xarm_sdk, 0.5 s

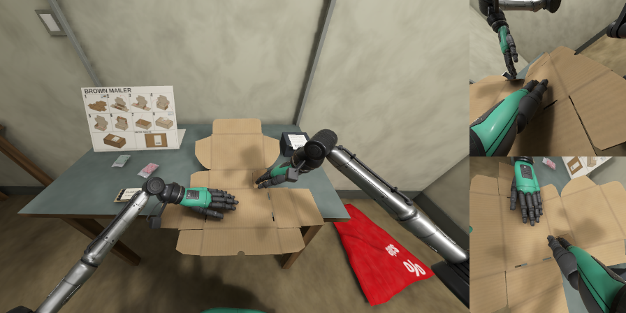R 452 -140 866, -21 -24 -95, 63 71 -32, 30, tips 56 104 74, 27 144 96, 4 153 103, -18 145 98, -40 123 85. L 430 112 765, 5 -22 -97, -15 96 -22, 30, tips 55 -104 75, 27 -143 95, 4 -155 100, -18 -145 97, -39 -120 89. Base. Camera 144 4 1298, 75 4 -66, 4 -100 -1
right.set_servo_cartesian([452.3, -140.4, 865.9, -161.4, 0.2, 138.3])
right.set_gripper_position(262)
right.move_thumb(55.6, 103.7, 74.3)
right.move_index(27.3, 143.8, 96.2)
right.move_middle(3.9, 152.9, 102.9)
right.move_ring(-17.6, 144.7, 97.5)
right.move_little(-39.9, 123.1, 84.8)
left.set_servo_cartesian([430.2, 112.4, 764.7, -167.2, 1.2, -171.1])
left.set_gripper_position(268)
left.move_thumb(55.4, -103.6, 74.5)
left.move_index(27.2, -143.1, 95.1)
left.move_middle(3.7, -154.7, 100.2)
left.move_ring(-17.9, -144.8, 97.1)
left.move_little(-39.4, -120.2, 88.7)
base.move(0.0, 0.0, 0.0)

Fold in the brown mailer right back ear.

right.set_servo_cartesian([455.7, -116.8, 854.9, -157.5, 0.3, 131.7])
right.set_gripper_position(268)
right.move_thumb(55.6, 103.6, 74.3)
right.move_index(27.4, 143.4, 96.4)
right.move_middle(4.4, 155.2, 100.5)
right.move_little(-39.9, 123.0, 84.9)
left.set_servo_cartesian([427.4, 115.9, 750.6, -171.8, 0.1, -171.4])
left.set_gripper_position(133)
left.move_index(26.3, -140.2, 99.7)
left.move_middle(4.7, -127.7, 122.2)
left.move_ring(-15.9, -141.8, 101.1)
left.move_little(-40.0, -122.4, 85.6)
base.move(0.0, -0.1, 0.0)
